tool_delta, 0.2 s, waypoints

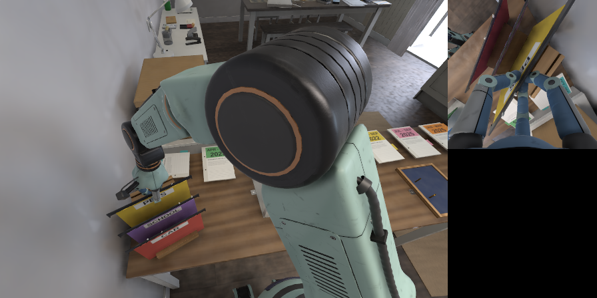R -220 548 271, -18 98 -10, -51 -1 86, 0, tips 0 -10 146, 5 4 146, -5 4 145. Base. Camera 1538, 0 77 64, 100 0 0

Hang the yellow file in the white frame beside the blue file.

R504500482500500500534t500527481i469481469m531481470 B500500500
